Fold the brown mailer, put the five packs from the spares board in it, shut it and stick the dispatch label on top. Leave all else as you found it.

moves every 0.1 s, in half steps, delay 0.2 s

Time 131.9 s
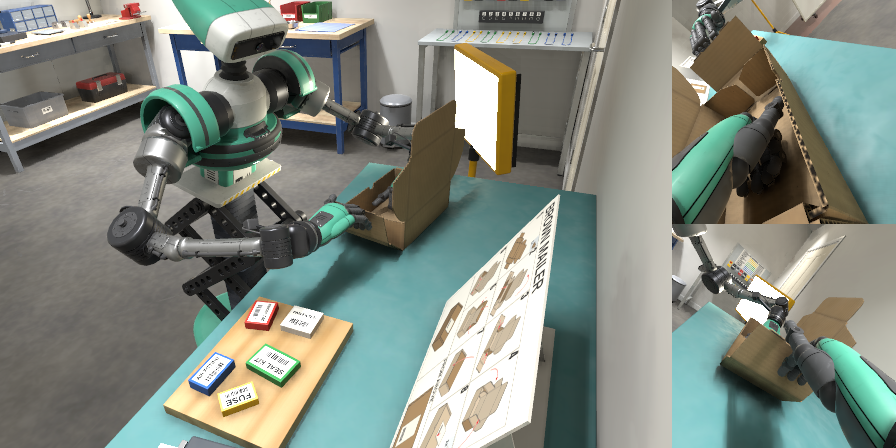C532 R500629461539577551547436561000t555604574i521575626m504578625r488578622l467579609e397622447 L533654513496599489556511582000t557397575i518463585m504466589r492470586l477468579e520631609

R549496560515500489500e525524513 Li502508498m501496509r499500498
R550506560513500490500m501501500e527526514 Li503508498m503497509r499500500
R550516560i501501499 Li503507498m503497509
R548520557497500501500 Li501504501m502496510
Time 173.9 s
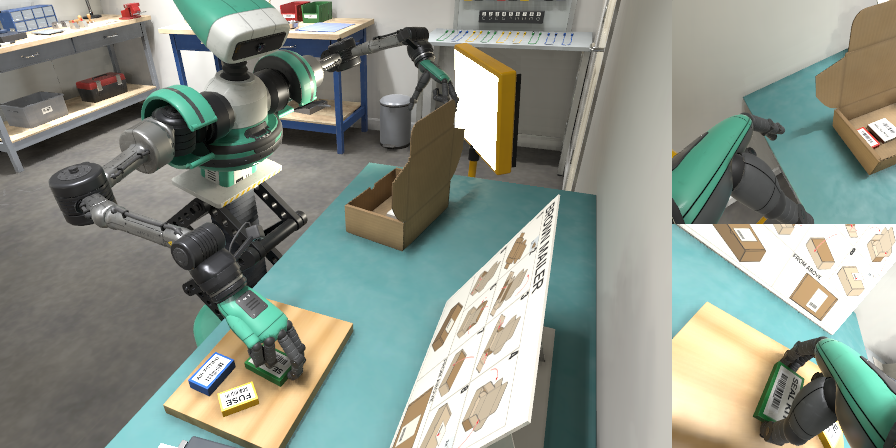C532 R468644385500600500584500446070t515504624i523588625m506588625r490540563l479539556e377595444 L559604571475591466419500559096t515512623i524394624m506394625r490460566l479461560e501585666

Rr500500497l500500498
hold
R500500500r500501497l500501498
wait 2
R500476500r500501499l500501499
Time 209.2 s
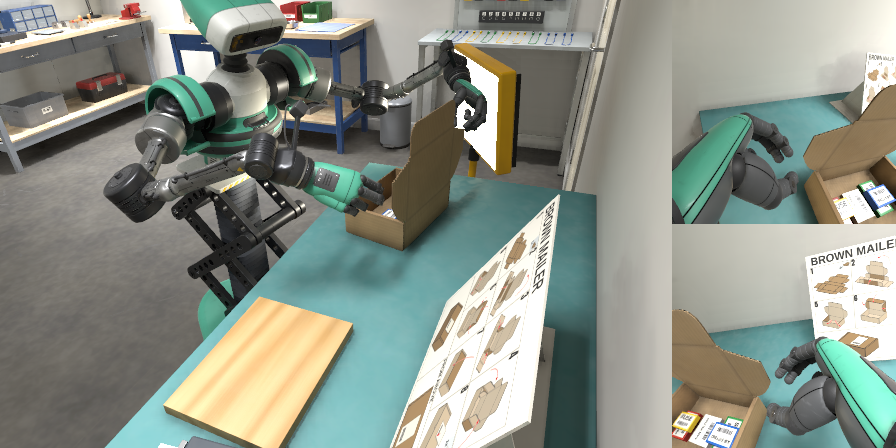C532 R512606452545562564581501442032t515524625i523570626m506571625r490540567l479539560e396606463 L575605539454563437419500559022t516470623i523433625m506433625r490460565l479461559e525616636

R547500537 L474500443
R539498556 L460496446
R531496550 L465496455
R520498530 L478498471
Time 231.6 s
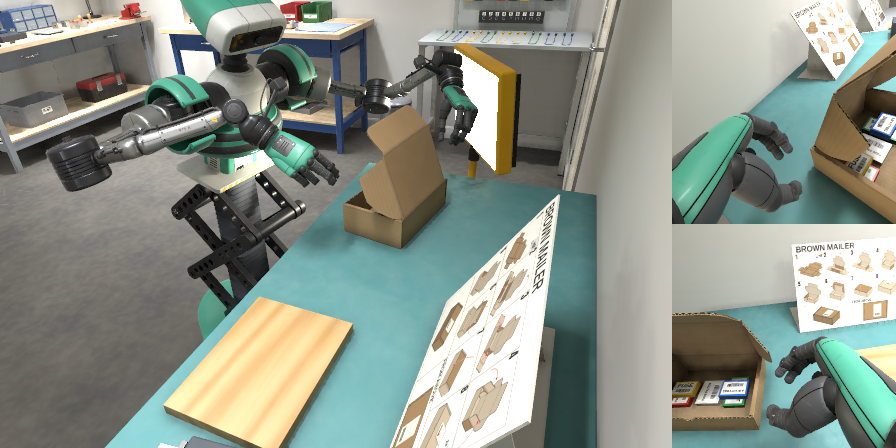C532 R488609481551578537560499420035t515522624i524571626m506571625r490540566l479539559e365589467 L565613540473591468448514584034t515478625i524429625m506429625r490460566l479461559e525614639

R506508492507512490500 L472500525490466519500
R508508492507512490500 L472500525490464519500
R508508492507512490500 L472500525490464519500
R507506494507512490500 L472500525490464519500
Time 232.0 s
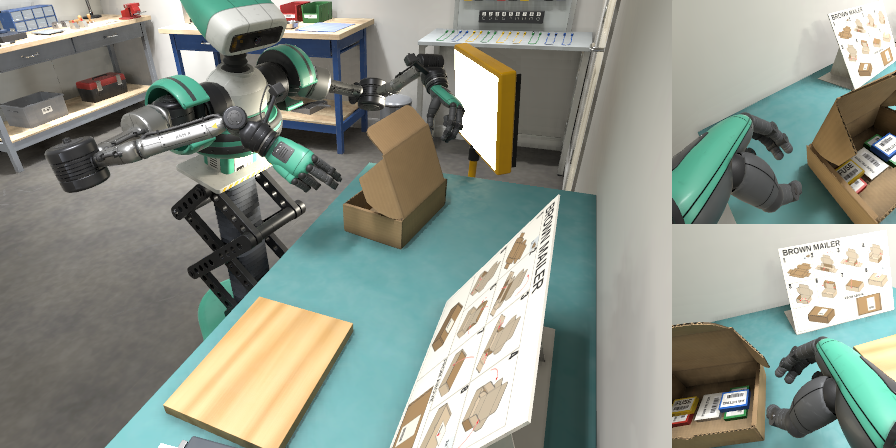C532 R490611479560571536552499415035t515522624i524571626m506571625r490540566l479539559e364590467 L558613545472583453425512565034t515478625i524429625m506429625r490460566l479461559e521615652

R505508493507514490500 L472500525490466519500
R505508493506512492500 L469500522490466519500
R509506493505510493500 L470502509489464515500
R513506495504506495500 L469506496488462508500
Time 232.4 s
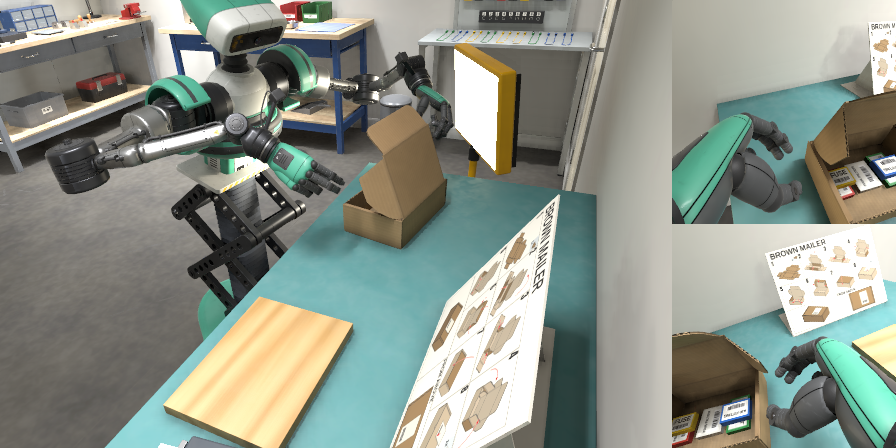C532 R492612477568565533544499410035t515522624i524571626m506571625r490540566l479539559e364591467 L553612549475576440410505544034t515478625i524429625m506429625r490460566l479461559e516613663

R513506495502506494500 L469506485488460503500
R512504497502504494500 L469506480488460503500
R512504497502504494500 L469504480488460503500
R514504497502504496500 L469506480488460503500
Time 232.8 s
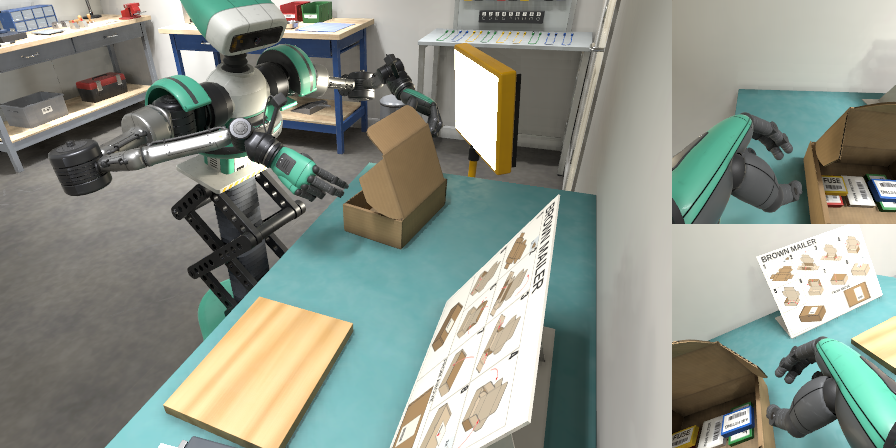C532 R494613476571563532541500409035t515522624i524571626m506571625r490540566l479539559e366592467 L548613547488570430402504521034t515478625i524429625m506429625r490460566l479461559e515614664

R514506497502506496500 L471506481488460503500
R512504497502506496500 L472506479488460503500
R513504495502504494500 L470506479488458502500
R515502495502504494500 L471506477488460502500
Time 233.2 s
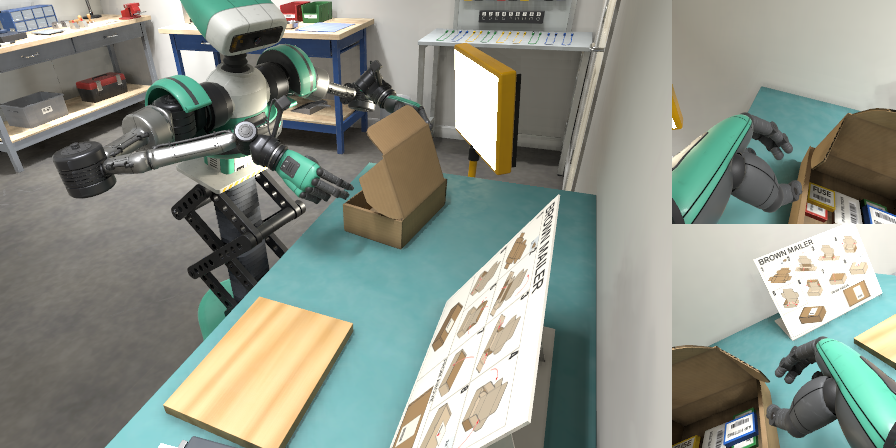C532 R497614475574560530537500407035t515522624i524571626m506571625r490540566l479539559e369593466 L542614543509563423401503490034t515478625i524429625m506429625r490460566l479461559e516624654

R522500499502504496500e523498492 L483500473490466502500
R532496502 L498496469493476501500
R547488507 L518488462e512500440
R554486505 L532484459500496500500e514492452
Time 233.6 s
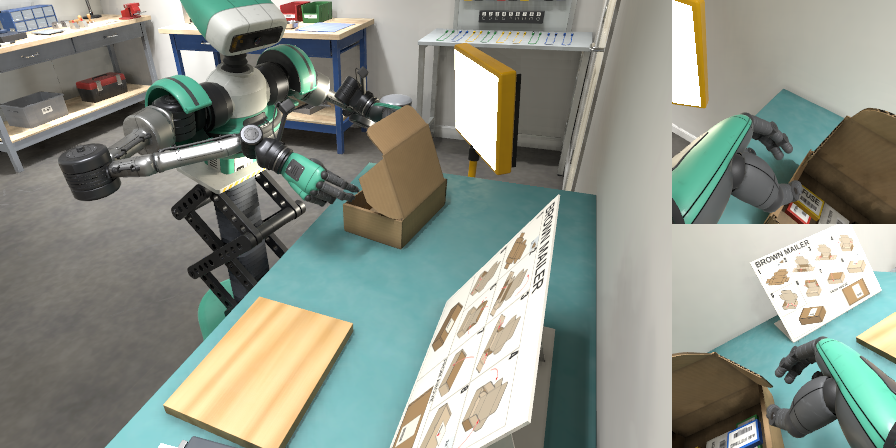C532 R501614475577557529535500406035t515522624i524571626m506571625r490540566l479539559e373593464 L539614538526558423405500468034t515478625i524429625m506429625r490460566l479461559e517631638

R552482507 L535480463e513488460
R539486506 L527484472e508492471
R522492505 L513490484e504494484
hold
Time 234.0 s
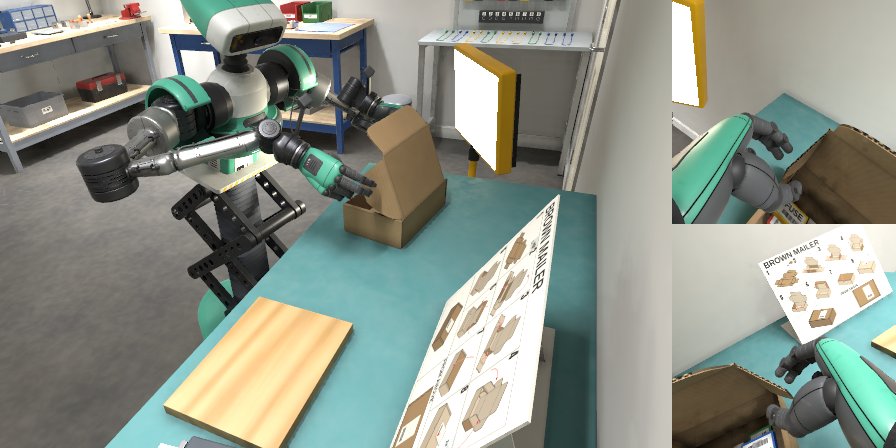C532 R511611476576558529535500406035t515522624i524571626m506571625r490540566l479539559e384593462 L545611531529558423406500465034t515478625i524429625m506429625r490460566l479461559e520629629

hold
R498500499
hold
hold
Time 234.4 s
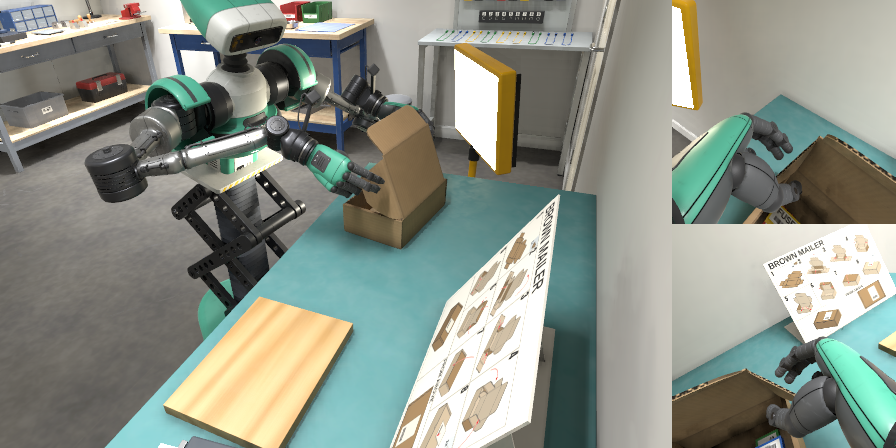C532 R512611476577558529535500406035t515522624i524571626m506571625r490540566l479539559e385593462 L546611529528558423406500465034t515478625i524429625m506429625r490460566l479461559e520629629

hold
R501498498
hold
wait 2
Rt500504500i500494500m500495500 Lt500493500i500504500m500505500
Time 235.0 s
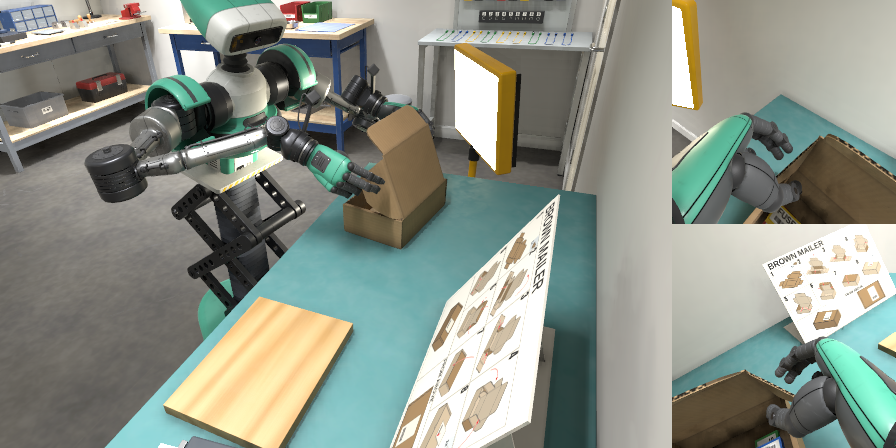C532 R513611476577558529535500406035t515522624i524571626m506571625r490540566l479539559e386593462 L546611529528558423406500465034t515478625i524429625m506429625r490460566l479461559e520629629

hold
Rt500504500i500494500m500495500 Lt500494500i500504500m500505500
Rt500504500i500494500m500495500 Lt500494500i500504500m500505500
Ri500494500m500495500 Li500504500m500505500
Rt500504500i500493500m500495500 Lt500495500i500504500m500505500
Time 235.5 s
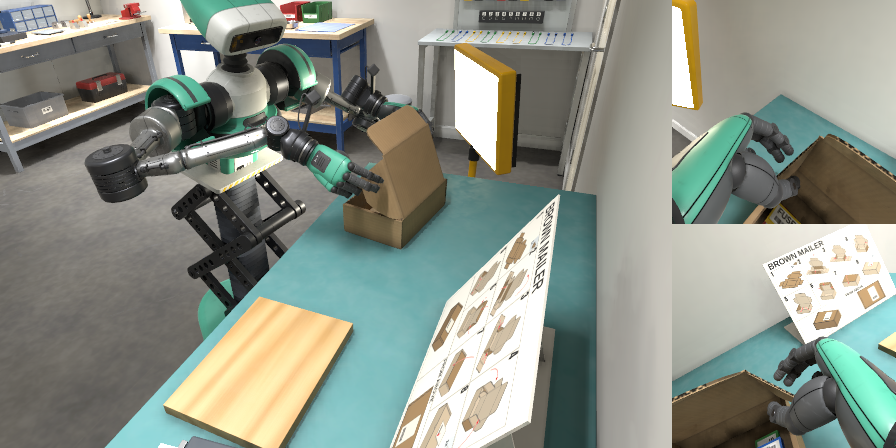C532 R513611476577558529535500406023t515527624i524564626m506565625r490540566l479539559e386593462 L546611529528558423406500465021t515470625i524434625m506435625r490460566l479461559e520629629

Rt500504500i500493500m500495500 Lt500495500i500504500m500505500
Rt500504500i500493500m500495500 Lt500495500i500504500m500505500
Rt500504500i500493499m500494499 Lt500494500i500505500m500506500
Rt500504500i499498499m500494500 Lt500499499i500505500m500506499
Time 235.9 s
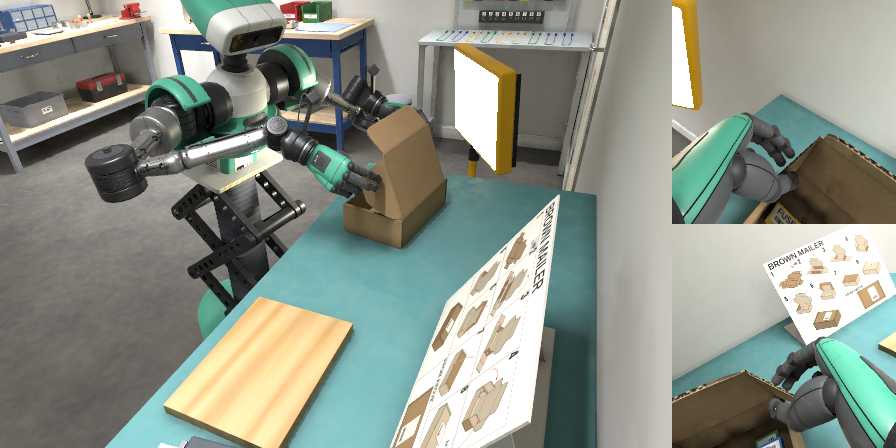C532 R513611476577558529535500406011t515531624i524556626m506559626r490540566l479539559e386593462 L546611529528558423406500465009t515465625i524439625m506442626r490460566l479461559e520629629

Rt500504500m500495500 Li500505500m500506499
Rt500504500m500495500 Lt500495498i499501499m500502499
Rt500505500m500499500 Lt501487497i499502499m499503499r500500499l500500499
Rt500504499i500498500m500498499 Lt501481494i499505498m499505497r500500497l501500497
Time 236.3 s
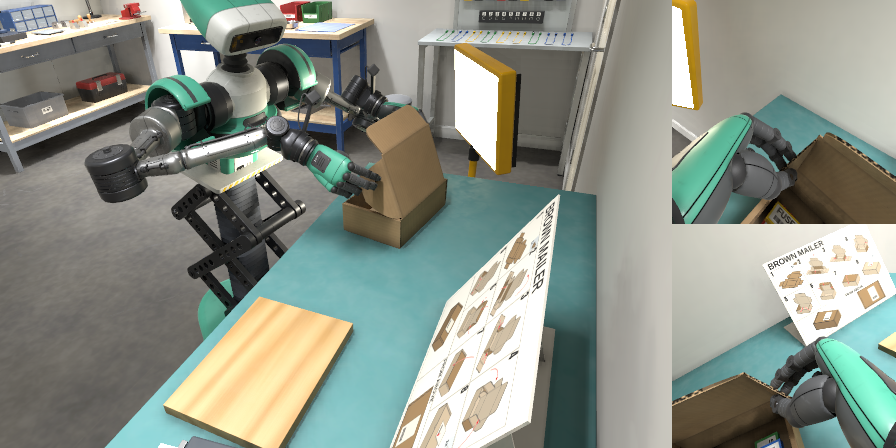C532 R513611476577558529535500406003t515535624i523554625m506553626r490540566l479539559e386593462 L546611529529558423406500465003t515463624i524443625m507447625r490460566l479461559e520629629

Rt501510497i499495499m499494497r500500497l500500498 Lt501481494i499507498m499508496
Rt501515494i498492497m499491495 Lt501483494i498508497m500509495r500500497l501499497
Rt501515494m499490495r500500497l501500497 Lt501484494r500500497l501500497
Rt501516494i499492497m499489495r500500497 Lm499510495l500500498
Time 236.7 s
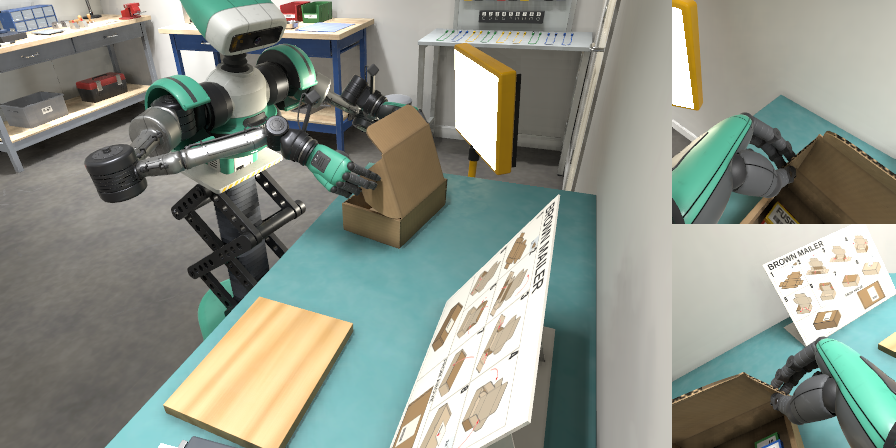C532 R513611476577558529535500406000t516537624i523552625m506553626r490540565l479539558e386593462 L546611529529558423406501465001t516459624i524442625m506445626r491460563l479461557e520629629

Rr500500497l501501498 L500500500r499500497l500500498
Rr500500497l500500498
Rr500500497l500500498 Lr500499497l500499498
hold
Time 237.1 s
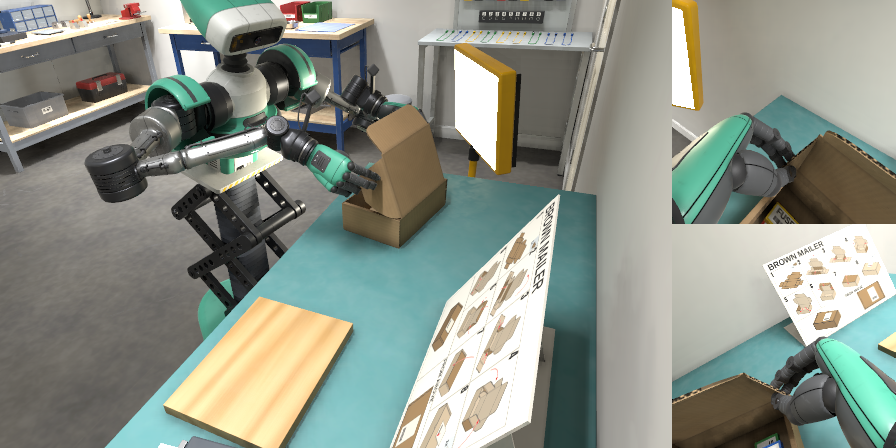C532 R513611476577558528535500406000t515537624i524551625m506552626r490540561l479540555e386593462 L546610529529558424406501465000t516459624i523443625m506445626r490460560l479461554e520629629

Ri498494497r500501497l500501498
Lt500485494r499499499l500499499
R502500505501508498500 L504500500
R508498512503524499500r500501499l500501498 L510496498499506502500
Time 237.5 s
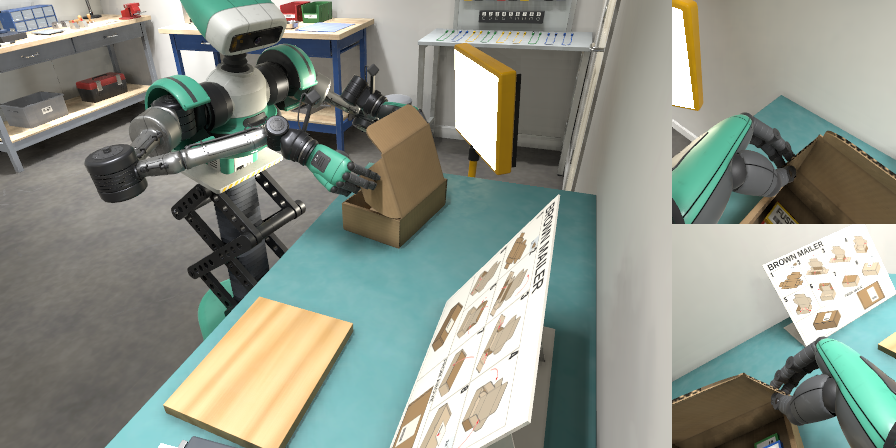C532 R513611476577558528535499406000t515537624i524551625m506552626r490541558l479541553e386593462 L546611529529558424406501465000t516459624i523443625m506445626r490459557l479459552e520629629

R513496521503538499500 L515492495499508502500r500499499l500499499
R518494525502542501500 L516490494500510500500
R520496530500540500500i498493497r499501499e589498505 L505494489500500500500
R517500537501538498500e595496512 L484500482498484499500
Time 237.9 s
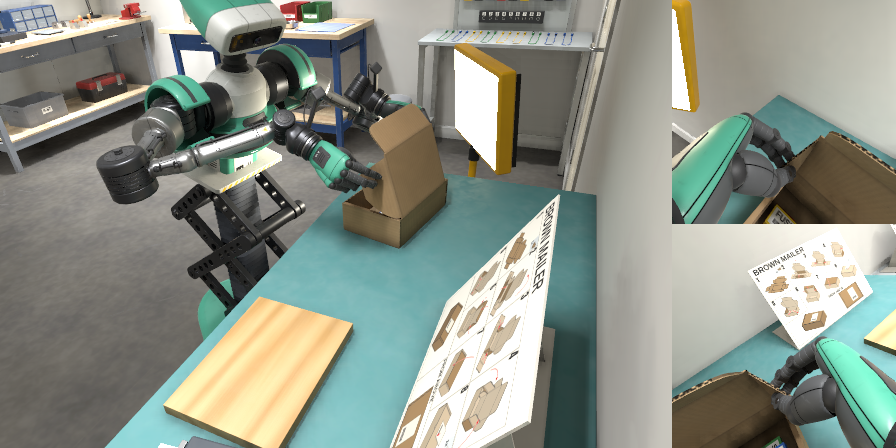C532 R514610478581558511514500401000t515538624i524552625m506552625r490542557l478541551e395594462 L549610529526558423405500468000t516459624i523443625m506445626r490458556l478458551e520628630

R503514545501530498500 L461512484497478501500
R486534548501518498500 L450532496497486501500
R475550544500502500500 L450550509t498486495m500512494r500499500
R472562536502492501500 L458562517500510500500e484524548
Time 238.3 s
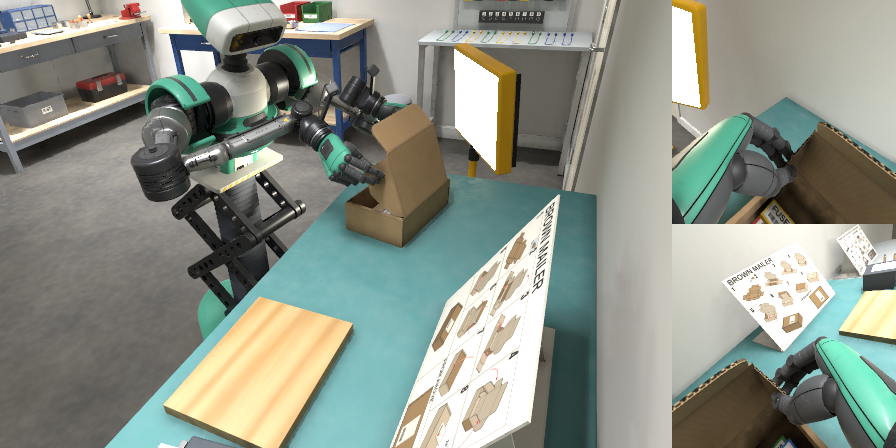C532 R513614484582556491490499400001t516538624i524555626m506553626r490542556l478542551e409595463 L543613529536557427410501456002t516459624i523439626m506443626r490458556l478458551e519630623

R478568526503486503500 L469564517499514502500e486518559
R484568517503486503500 L477562512499516502500
R492554509503488503500e476508496 L484546506
Ri496487495e486502498 L491526501501508503500
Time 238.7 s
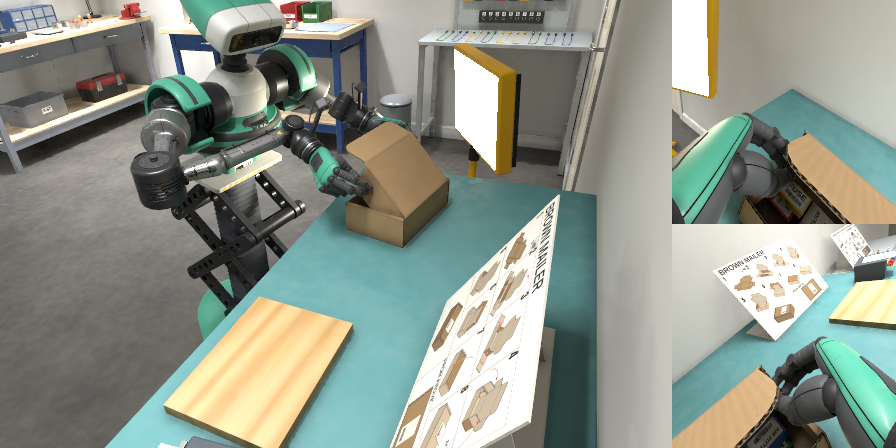C532 R508623488583556495495499400003t516537624i525557626m506553626r490542556l478542551e404600463 L539623532533557425408501460004t515461625i523439626m507444626r490457556l478458551e516634633

hold
R505508504
Rt501516495i497485495
hold
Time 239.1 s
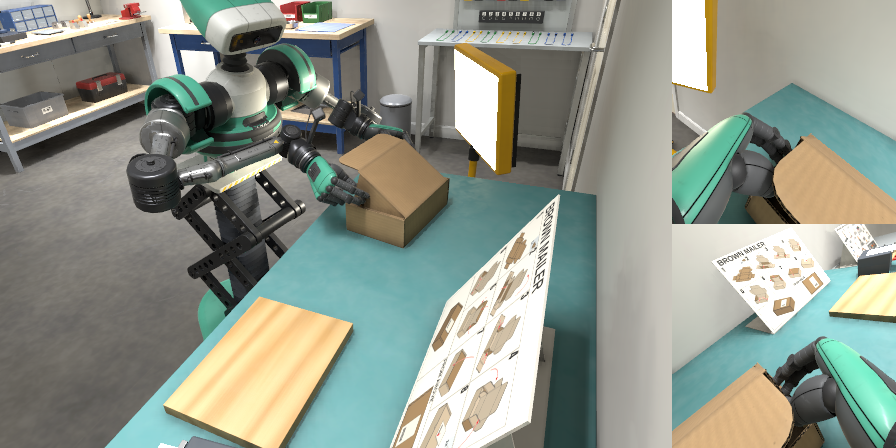C532 R507627488582557497497499400003t516537624i523556626m506553626r490542556l478542551e403600463 L538626533532557424408501462004t514461625i523439626m507444626r490457556l478458551e515634636

Ri498487495 Lt500487495i499509497m499509495
Lt500495498i500504499m499504498
Lt500501500i500499500m500499500
R506504502502494501500 Lt500501500m500498500
Lt500501500i500498500m500497500
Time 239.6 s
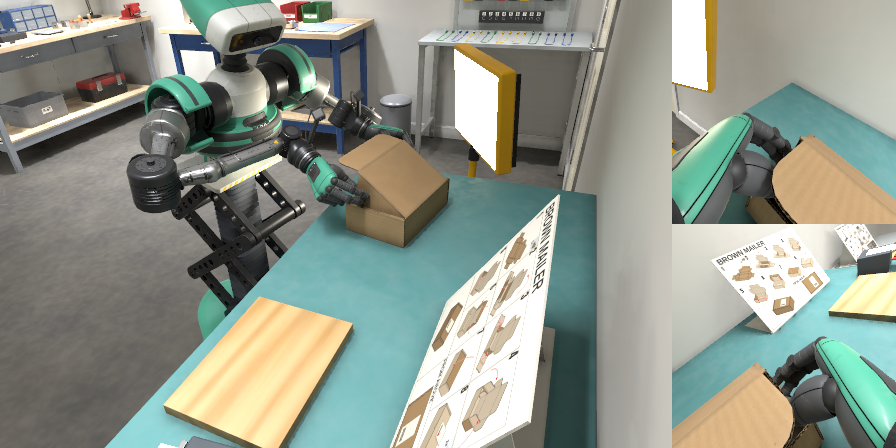C532 R507627488582557497497499400004t516536624i525556626m506552626r490542556l478542551e403600463 L538627533531557424407501462005t515462625i524439626m507444625r490457556l478458551e515634636

Rt500517494i496485495m500491495 Lt499502500i500498500m500497500
Lt499506500i500496500m500494501r500500501l500500501
Lt500511499i500490499m500490500r500501502l500502504
Lt500511500i500488499m500491500r500502506l500501503
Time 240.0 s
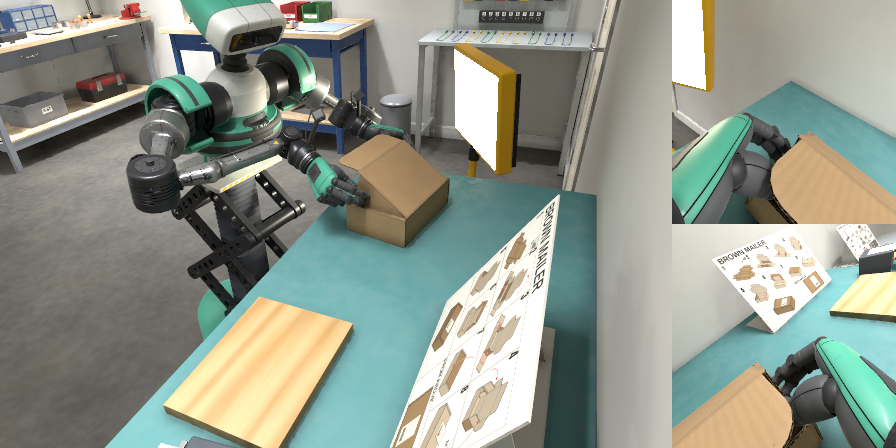C532 R507627488582557497497499400003t517536624i525556627m507552626r490542556l478542551e402600463 L537627533530558424407500463011t515464625i524435626m507441626r490457556l478458551e515634636

Li500490499r500501504l501502505
Lm499498499l500500503
Li500502500r500502503l500500503
Lt501500500i500506501r500502504l500500502
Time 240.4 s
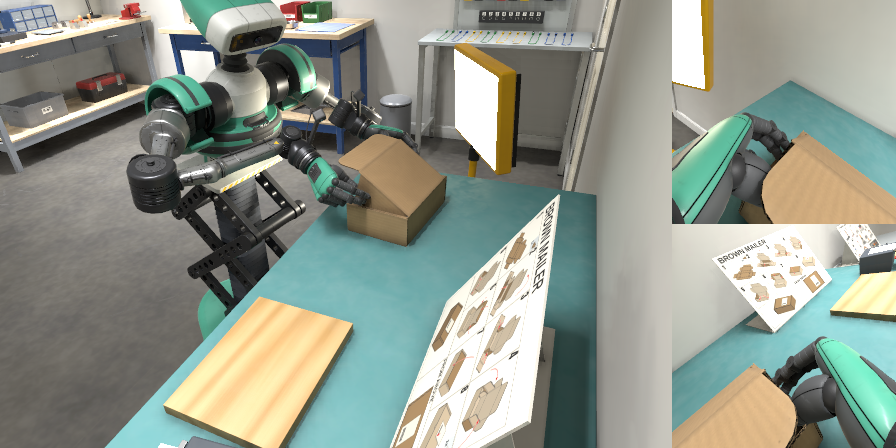C532 R507627488582557498498499400002t517536624i524555627m508552626r490542556l478542551e402600463 L537627533530558424407500464034t514475625i523423625m507430626r490459561l478460556e515634636

Li500507501
Rt498516494 Li500507500r500500502
Li500507499r500499501l501500501
L497498501500502500500i500507499
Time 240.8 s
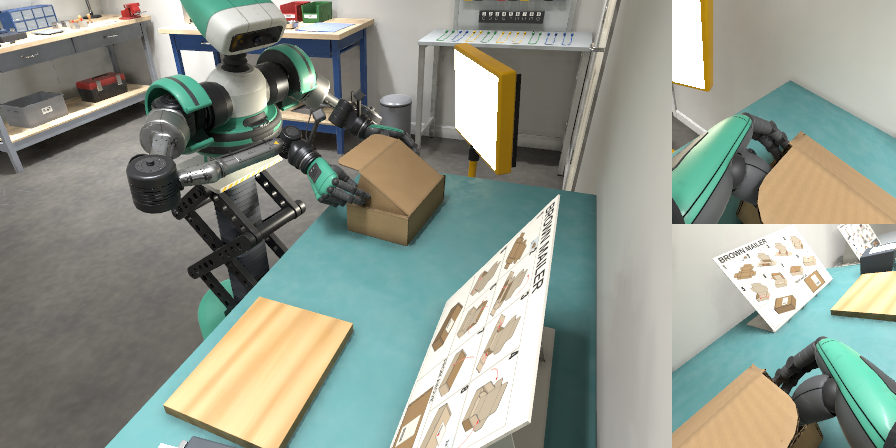C532 R507627488582557498498500400002t517537624i524555627m508552626r490542556l478542551e402600463 L538626533530558424407500463032t515476625i524426626m506430625r490461565l478460558e515634636

L487494516500514500500i500507499
L475488533500526500500l500501501
L481484544503536499500i500506499
L494486545504540500500
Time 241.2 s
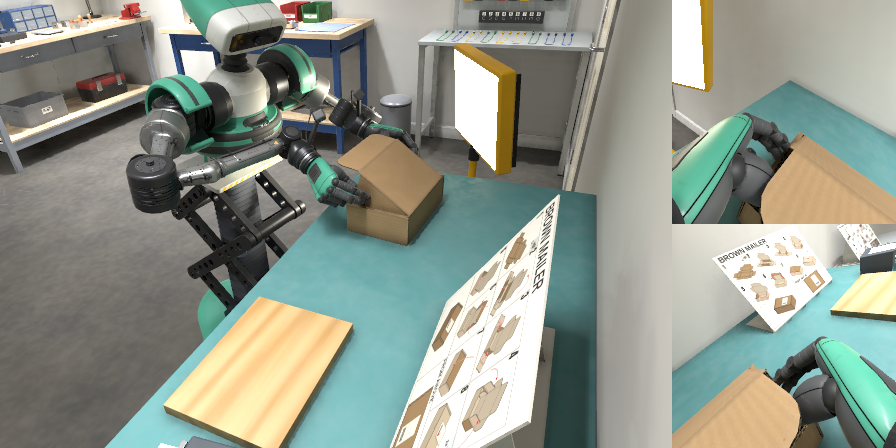C532 R507627488582557498498500400001t516537624i524554626m507551625r490542556l478542551e402600463 L535626536524558422404500471030t515476625i523430626m506430625r490460566l479460559e515632643

L507490544506542500500
L515492546508542501500t499498499i500498500e486394616
Ri497489495m498495497 L523486542512542498500t497495499i500497501e484382600
L530480537512542498500t497495499i500497501
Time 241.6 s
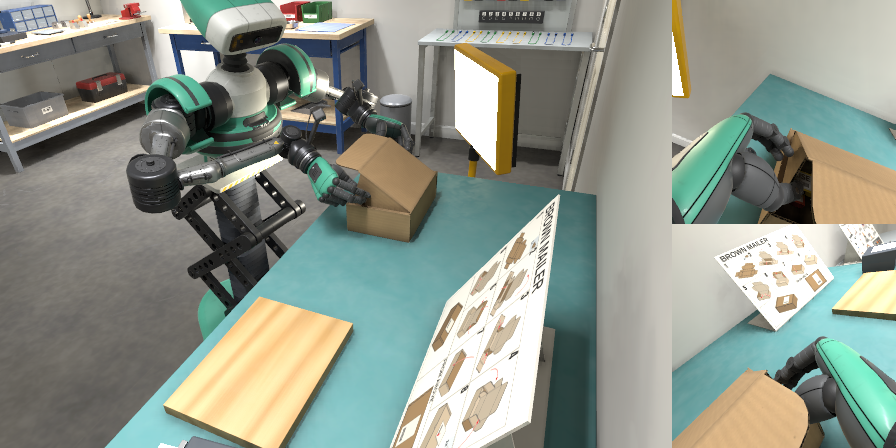C532 R508627489582557499499500400000t516536624i524552626m507550625r490542556l478542551e402600463 L534624543504560420400500495033t518481626i524434625m506430625r490460566l478461560e513618664

L533472529512540497500t499499500
L534470527512540497500
L533466518513538495500
L533466510515538491500t501500500
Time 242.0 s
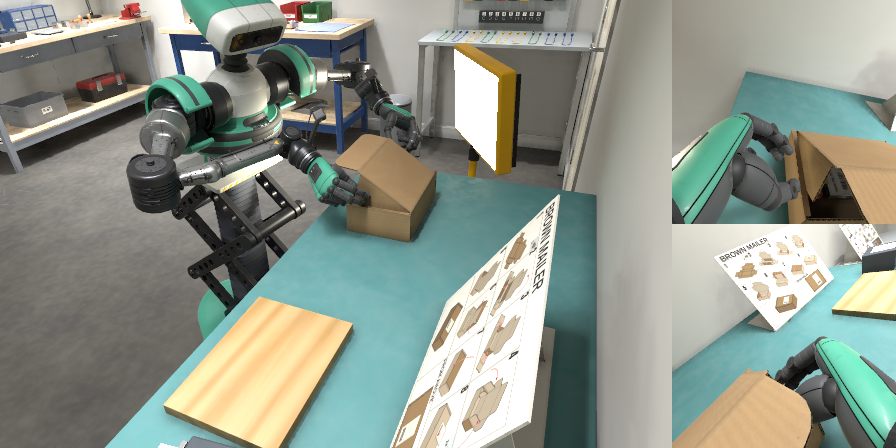C532 R508627489582557499499500400000t515536624i523552626m505550624r490542556l478542551e402600463 L539620551481568429403500526029t514475624i524431626m506430625r490460566l478461560e510599675

L528466496515536489500
L522466490516536487500
L520466484517536485500
L520466484518536484500
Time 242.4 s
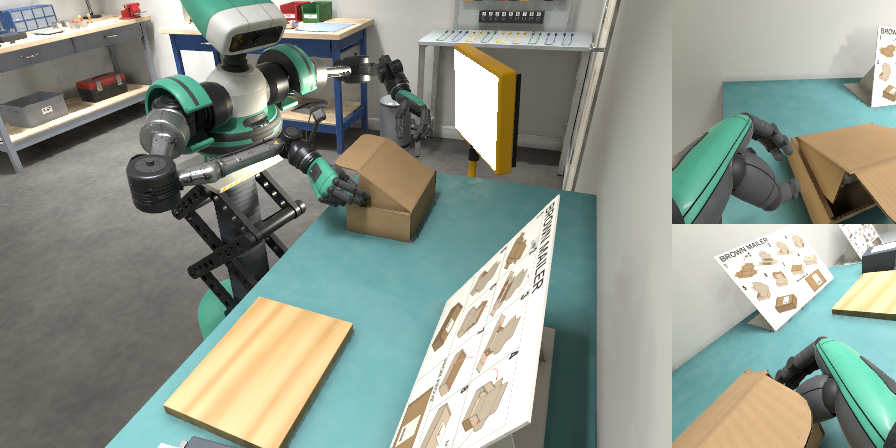C532 R508627489582557499499500400000t515536624i523552626m505550624r490542556l478542551e402600463 L544614552470575440412502547029t515475624i524431626m506430625r490460566l478461560e514603670

L520468484518536484500
L516470483517536485500
L507476477513538484500
L497484471511538483500
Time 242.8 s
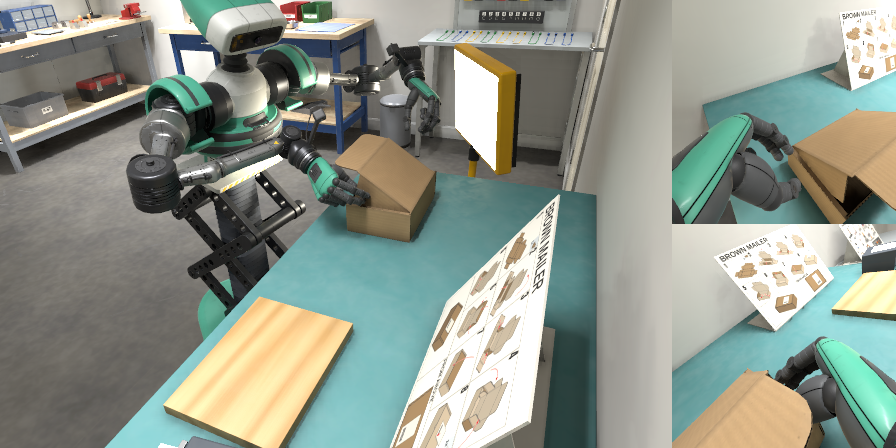C532 R508627489582557499499500400000t515536624i523552626m505550624r490542556l478542551e402600463 L548607550465585461429503570029t515475624i524431626m506430625r490460566l478461560e521608656

L492492466508538482500
L490494463507536483500
Rt501517495m500496499 L490494463507536483500
L488494462507538483500
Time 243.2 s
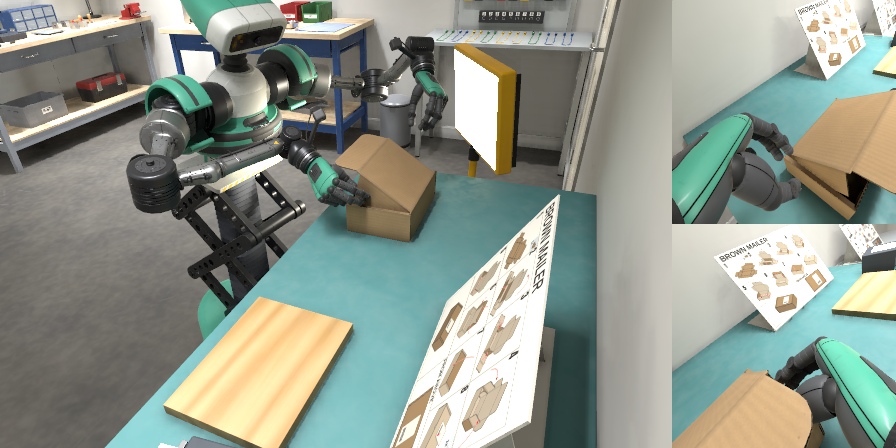C532 R508627489582557499499500400000t515536624i523552626m505550624r490542556l478542551e402600463 L547605545466590474448505585029t515475624i524431626m506430625r490460566l478461560e526608644

L490494463507538483500
L490496463507538483500
L488496462505536483500
L486500461503536482500
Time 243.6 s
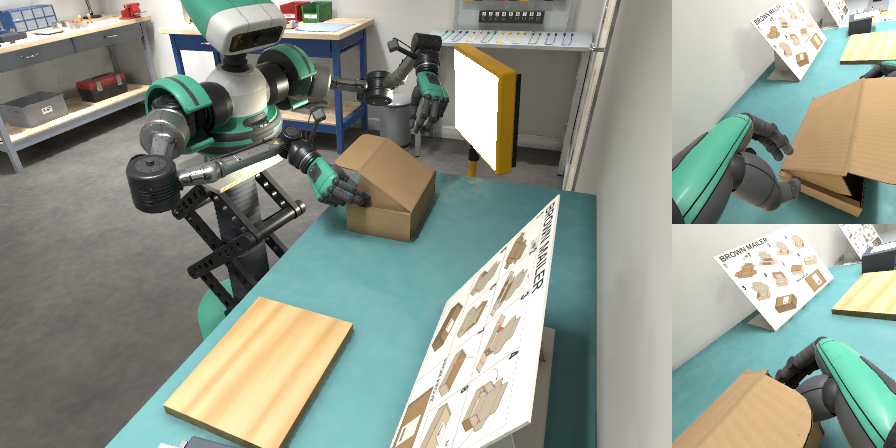C532 R507627489582557499499500400000t515537624i523553626m506550625r490542556l478542551e402600463 L545604538471595487472505596029t515475624i524431626m506430625r490460566l478461560e529606631

L485504459503538482500
L486508457501538481500
L484508456499538482500
L484510456499538482500
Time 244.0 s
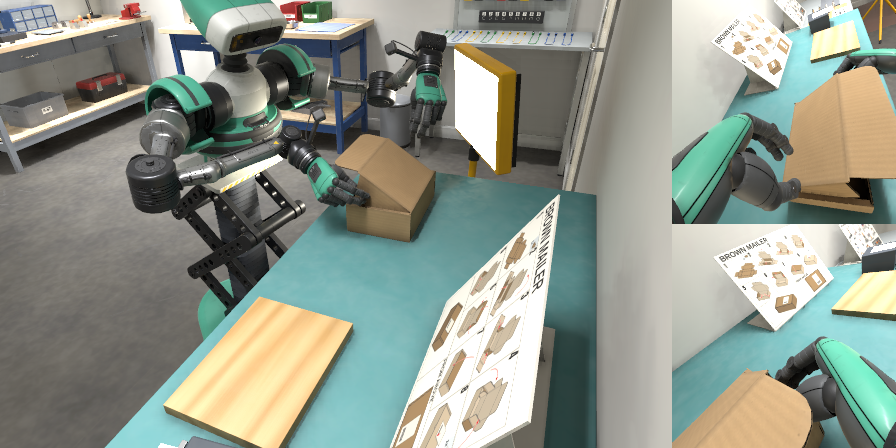C532 R507627489582557499499500400000t515537624i523553626m506550625r490542556l478542551e402600463 L543604530481598497499503600029t515475624i524431626m506430625r490460566l478461560e529604620

Rt500516494i498488494 L482510455499538482500
L482510455501538483500
L481510462500534485500
L482514471499528487500
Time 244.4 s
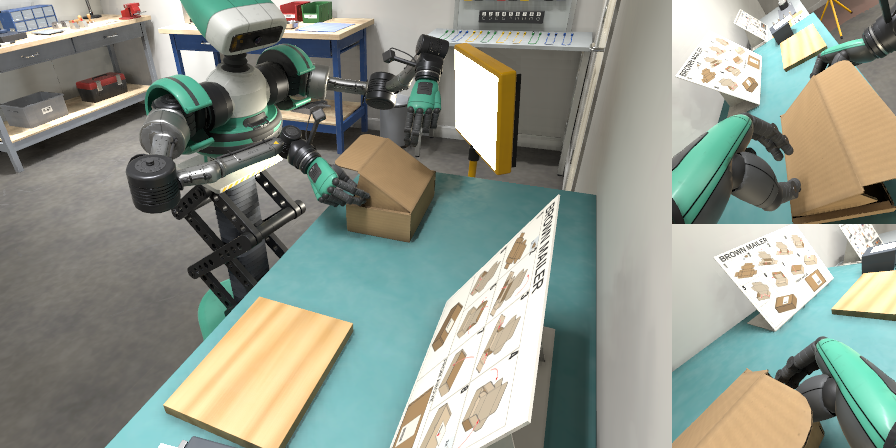C532 R507627489582557499499500400000t515537624i524553625m506550625r490542556l478542551e402600463 L540607521494600500529502596029t515475624i524431626m506430625r490460566l478461560e528602610

L484520487499518491500
L485522500
L488520508
L492514508
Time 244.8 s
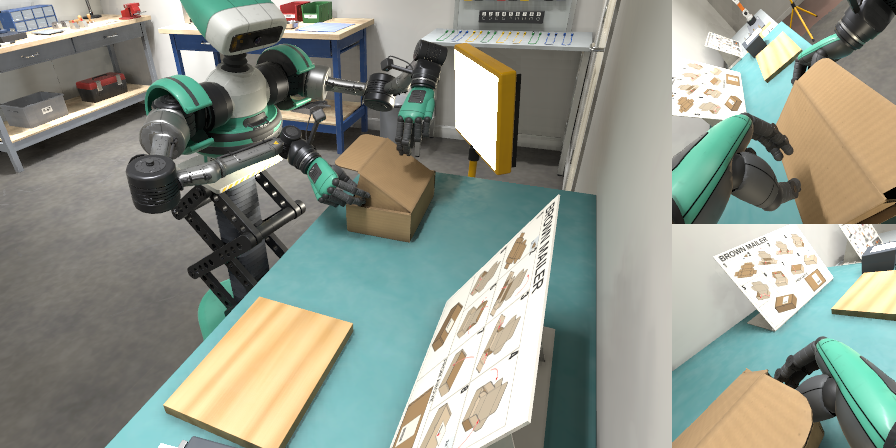C532 R507627489582557499499500400000t515537624i525553625m506550625r490542556l478542551e402600463 L536610517500600501542499591029t515475624i524431626m506430625r490460566l478461560e527602606

hold
hold
hold
Rt500509497i498493497m500498498 L488502512499488502500
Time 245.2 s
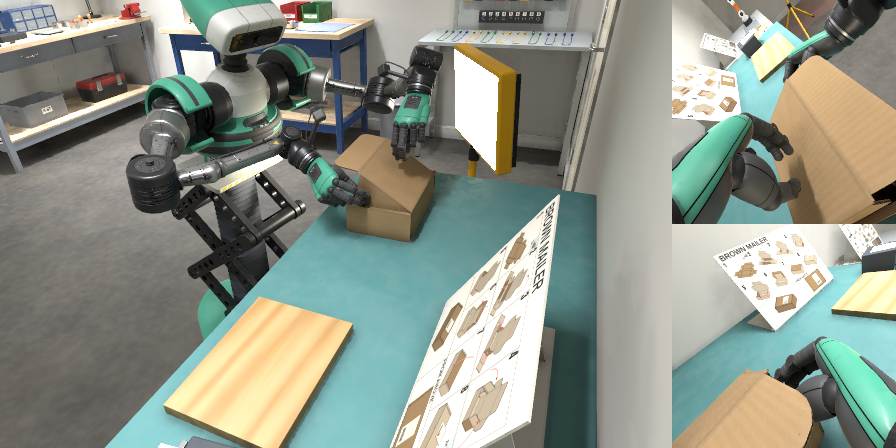C532 R507627489582557499499500400000t515537624i525553625m506550625r490542556l478542551e402600463 L535612518500600500542499591029t515475624i524431626m506430625r490460566l478461560e528604608

Rt500501500i500499500m500499500 L475502524499476502500
R500498500t500499500i500501500m500501500 L467504532498470499500
Rt500499500i500501500m500502501 L468502530500472500500e506508548
R501498498t500498500i500502500m500503500 L481502518500482500500
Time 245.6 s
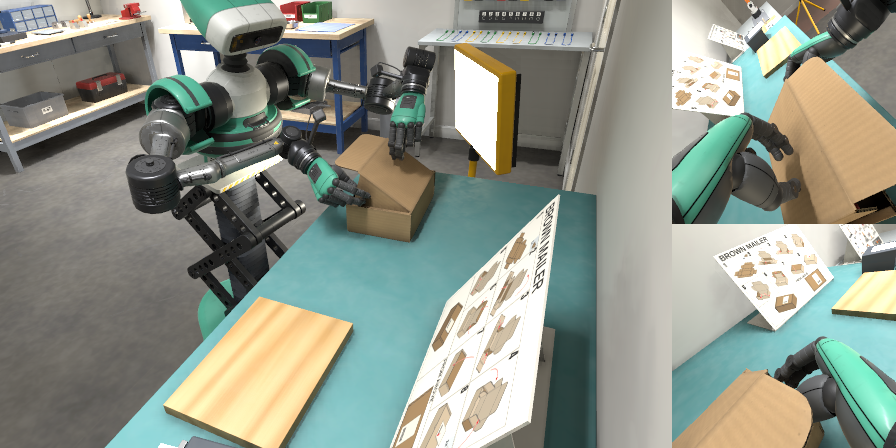C532 R507627489582557499499500400002t516535625i525554626m506550625r490542556l478542551e402600463 L532613522500600500530500595029t515475624i524431626m506430625r490460566l478461560e528607614

R501496498t500498500i500503500m500503500 L492500508
Rt499493500i500509500m500512500r500498502l500499501
R500496500t499486499i500514500m500517500r500498506l501498505
Rt500483499i499513500m500516500l500499504
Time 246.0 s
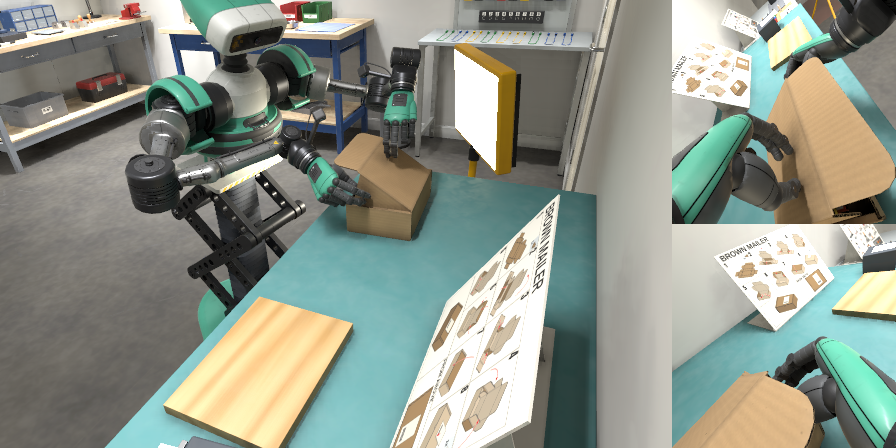C532 R508627488582557499499500400011t515531625i525558625m506556625r490542557l478541551e402600463 L529613524500600500522500598030t515475624i523431626m506430625r490460566l478461560e529607618

R499496502t500485499l501498504
Rt500491499r500500502l501499504
Rr500500502l501500504 Li501500499
Rt500499500r500500502 Li501499499
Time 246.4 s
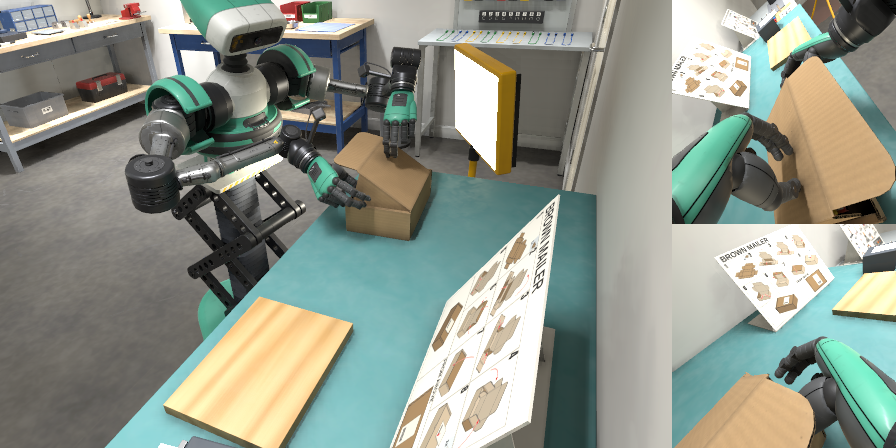C532 R508626488582557499499500400043t515513623i524571625m506572625r490540563l479539557e402600463 L529613524500600500522500597029t515475624i523431626m506430625r490460566l478461560e529607618

Rt500502500r500500502
Rt501503501r500500502l500500501
Rt501504501
Rt500504501 Li500500501
Rt500504500
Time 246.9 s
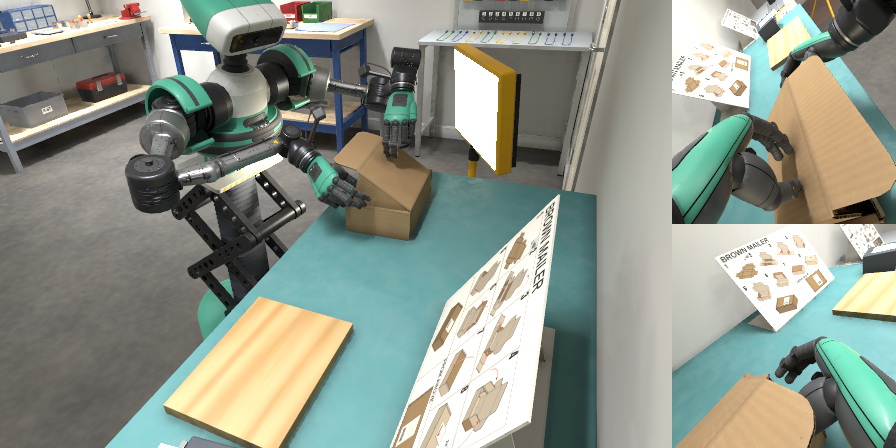C532 R508626488582557499499500400041t515516624i524571625m506572625r490540566l479539560e402600463 L529613524500600500522500597029t515475624i524431625m506430625r490460566l478461560e529607618

R493500501500498500500t500503500
R472500504500492500500
R455500498499486502500 Li500499500
R450500485498476504500t500502500
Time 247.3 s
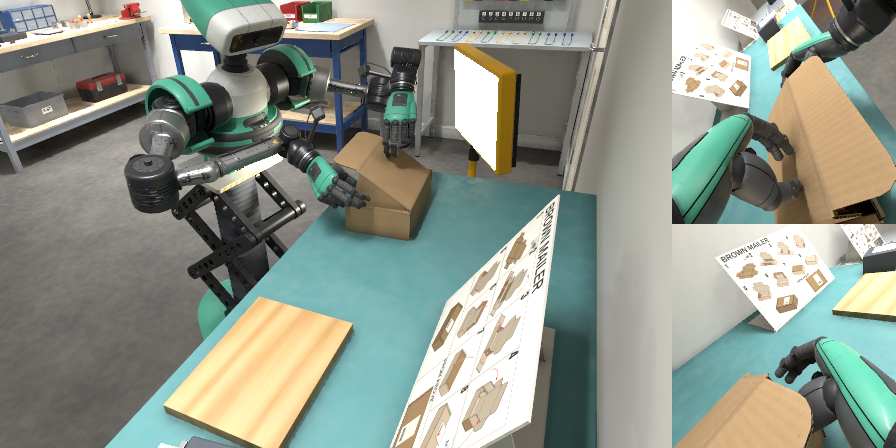C532 R506626489582557501501500400037t515519624i524571625m506572625r490540566l479539560e399600462 L529613524500600500522500597029t515475624i524431625m506430625r490460566l478461560e529607618

R452500469497468507500t500503500
R455500457499462508500
R460496455498460510500
R467484460495460513500
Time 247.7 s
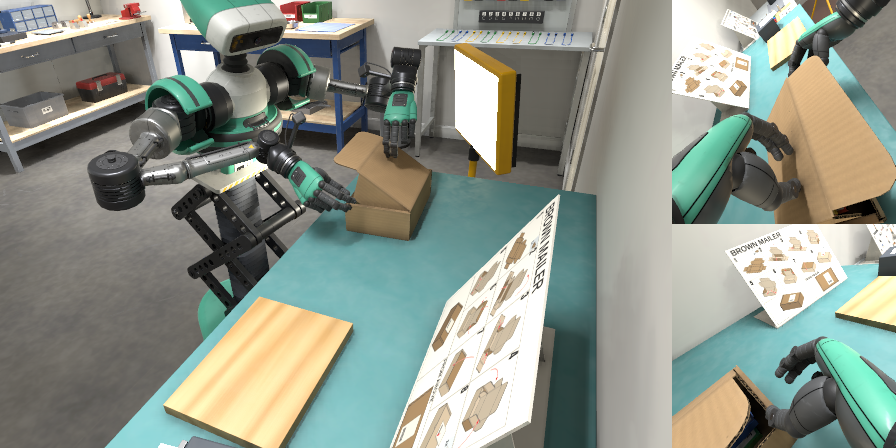C532 R496627485578560517521500402035t515522624i524571625m506572625r490540566l479539560e378596463 L529613524500600500522500597029t515475624i524431625m506430625r490460566l478461560e529607618

R472474469491462516500 Li500499501
R475470472490462518500
R476468475489464517500
R477466482487464516500 L498502499
